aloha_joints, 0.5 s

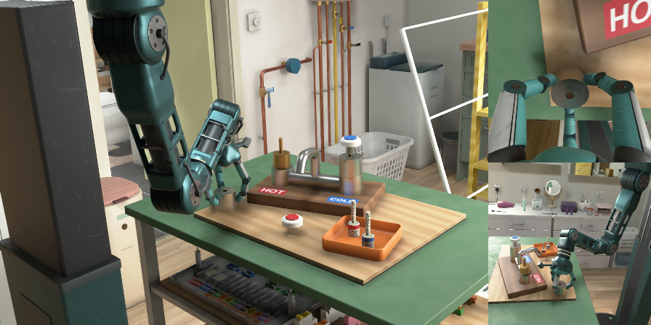R joints -23 10 109 24 -86 147, 428 199 47, 1 0 -100, -47 -88 0, 52, tips 0 -34 152, 30 17 153, -29 17 152. Torso joints 757. Base. Camera -512 -925 631, 63 70 -32, 73 -68 -6
[-0.410, 0.179, 1.896, 0.411, -1.496, 2.563, 0.35, 0.000, -0.034, 0.152, 0.030, 0.017, 0.153, -0.029, 0.017, 0.152, 0.757, 0.000, 0.000, 0.000]

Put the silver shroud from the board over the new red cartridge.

[-0.410, 0.206, 1.954, 0.409, -1.574, 2.597, 0.24, 0.000, -0.023, 0.149, 0.016, 0.010, 0.148, -0.015, 0.009, 0.147, 0.757, 0.000, 0.000, 0.000]
